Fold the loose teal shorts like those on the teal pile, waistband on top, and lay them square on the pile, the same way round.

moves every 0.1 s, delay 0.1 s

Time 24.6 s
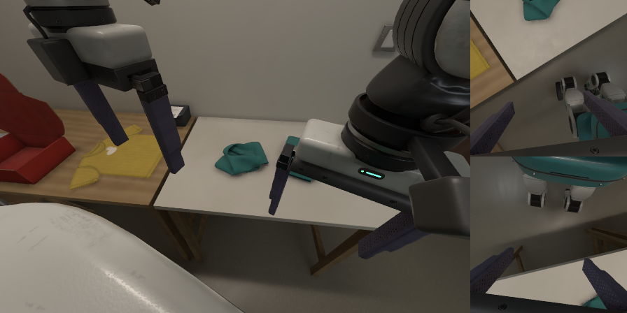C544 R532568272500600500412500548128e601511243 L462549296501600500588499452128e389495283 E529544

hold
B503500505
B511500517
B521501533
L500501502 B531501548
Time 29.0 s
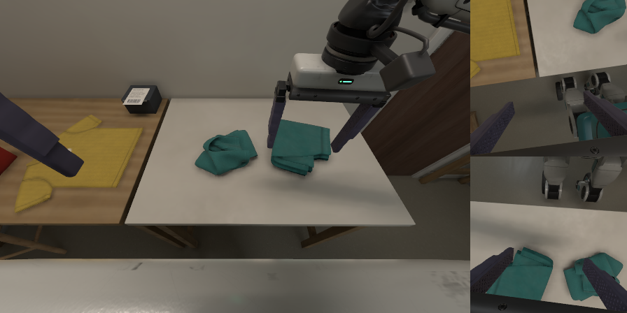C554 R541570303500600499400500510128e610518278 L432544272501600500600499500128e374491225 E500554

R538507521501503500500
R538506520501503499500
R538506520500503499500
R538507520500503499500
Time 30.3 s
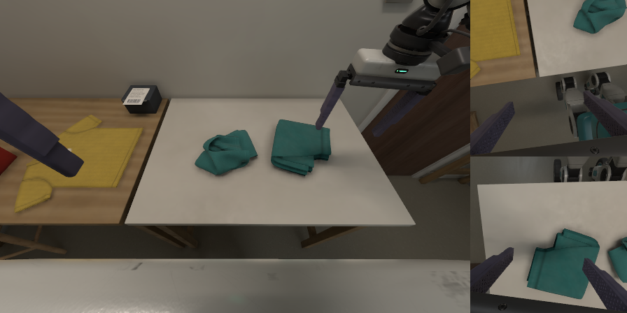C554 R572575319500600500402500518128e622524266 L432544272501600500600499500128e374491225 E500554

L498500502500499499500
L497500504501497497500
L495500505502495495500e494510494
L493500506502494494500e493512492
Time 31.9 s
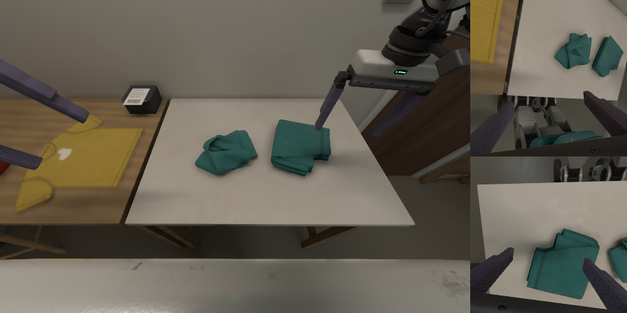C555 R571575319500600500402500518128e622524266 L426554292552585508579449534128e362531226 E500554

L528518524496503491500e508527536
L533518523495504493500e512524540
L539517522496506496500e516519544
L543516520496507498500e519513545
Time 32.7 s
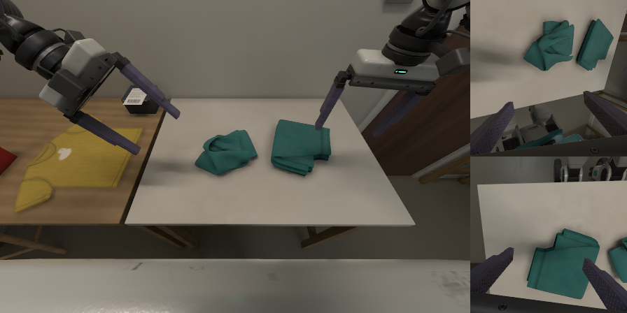C554 R571575319500600500402500518128e622524267 L459568309559580487580446526128e376548263 E500554

L539513508501509511500e530483538
L534513507503508513500e530477534
L529512507504507513500e530477529
L524511507505506513500e530475525
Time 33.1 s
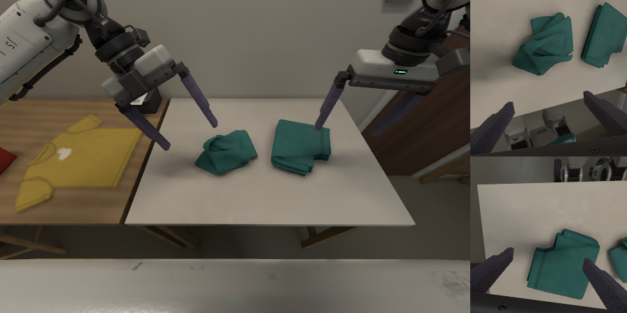C555 R571575319500600500402500518128e622524266 L475574313541589482591461514128e389541280 E500554

L518510508506505514500e528474521
L513508509507504514500e528474517
L510506509507503513500e526474513
L507506510507502512500e522477509
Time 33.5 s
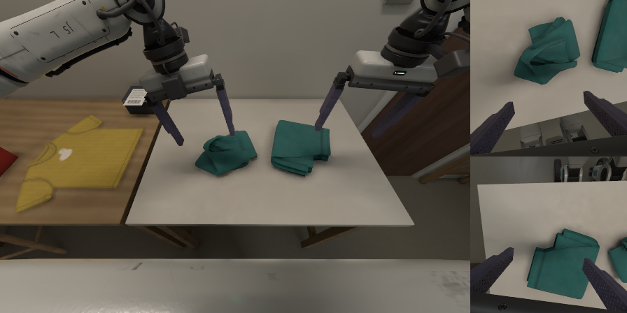C554 R571576319500600500402500518128e622524267 L483579316520597488598480504128e402531289 E500554

L503504510506502511500e520481507
L501502509506501509500e517482505
L501501507505501507500e513486503
L500501506504501505500e510490502
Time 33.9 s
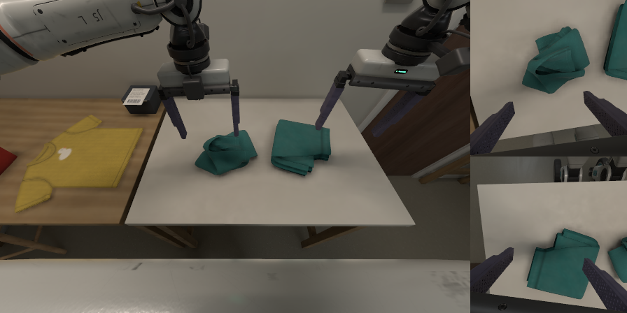C554 R571575319500600500402500518128e622524267 L484580320505600497600496501128e411521293 E500554

L499500504503500504500e506493501
L500500502e503495500
Le501499500
hold
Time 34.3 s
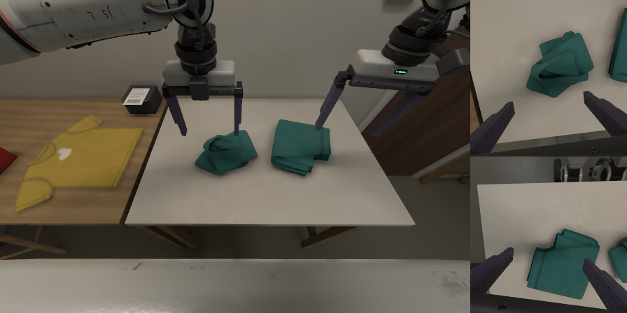C554 R571575319500600500402500518128e622524267 L484580322500600500600500500128e415517293 E500554

hold
hold
L516502507500496500482
L532504515500491500463
L538508517500490500500
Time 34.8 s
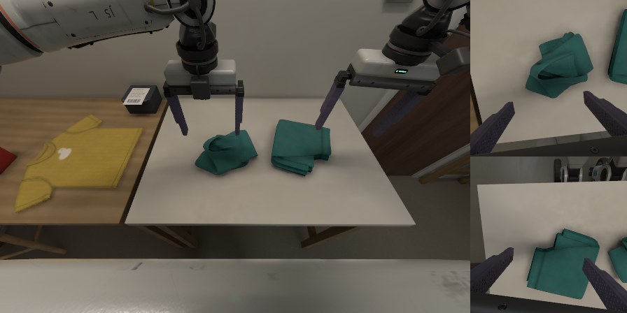C554 R572575319500600500402500518128e622524267 L487580323500600500600500503128e417518294 E500554

L535511515500490500460
L531514514500489499466
L528516513501489499466
L525518512501490500500
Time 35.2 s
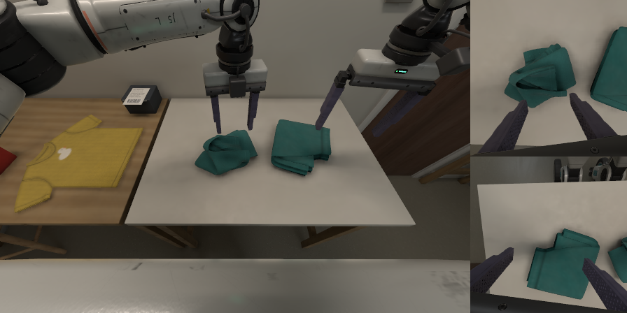C554 R571575319500600500402500518128e622524267 L502585330500600499598500519072e434520298 E500554

L523519511501490500492
L520521510500491500500
L516525508500493500496
L514530507501495499500
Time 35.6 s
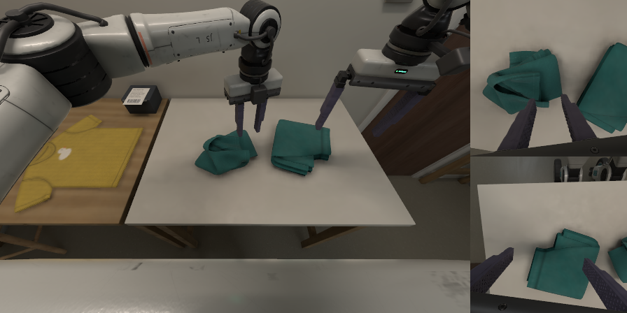C554 R571575319500600500402500518128e622524267 L512593334499600499594501533046e446525298 E500554

L511532505501496499500
L506521503
hold
hold
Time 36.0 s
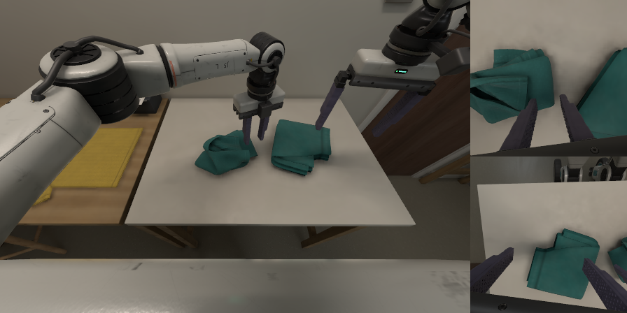C555 R571575319500600500402500518128e622524266 L516605337500600499592500539042e452531298 E500554

hold
L501506501
L501513501
L501516500
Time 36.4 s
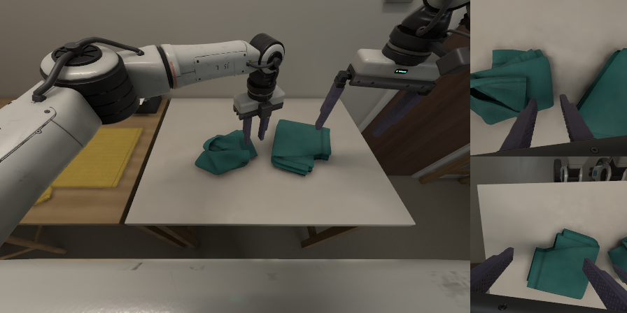C554 R571575319500600500402500518128e622524267 L517606337500600500592500539042e453533298 E500554

L500515501
L500515501501499500500
L500515501
L500515500
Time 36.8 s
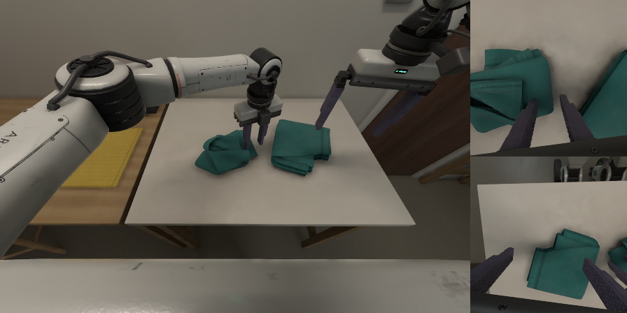C554 R571575319500600500402500518128e622524267 L517612337500600500592500539042e453535298 E500554

L501515500
L501515500
L500514500
L500509500
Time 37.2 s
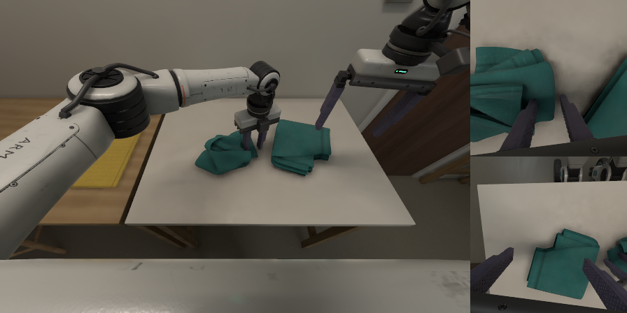C554 R571575319500600500402500518128e622524267 L517619337500600500592500539042e454539297 E500554

hold
hold
hold
hold
